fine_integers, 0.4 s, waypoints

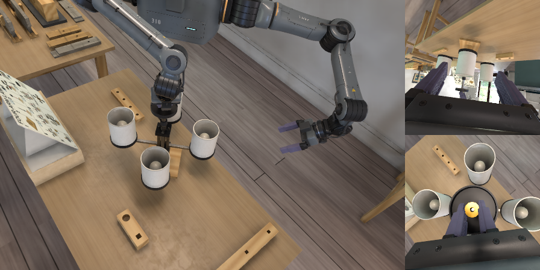R 341 31 394, -48 -16 -86, -33 94 1, 25. L 312 499 310, 7 -78 -62, 100 9 0, 94. Base. Camera 1064 212 1145, -63 -2 -77, -18 98 12
34149,3118,39386,4451,-25804,1093,2521,31241,49897,30965,15968,17437,-7717,9381,0,0,0

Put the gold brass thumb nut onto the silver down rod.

34072,3065,39189,4456,-25845,1087,4021,31228,49876,30973,15968,17436,-7719,9400,3,-1,-1
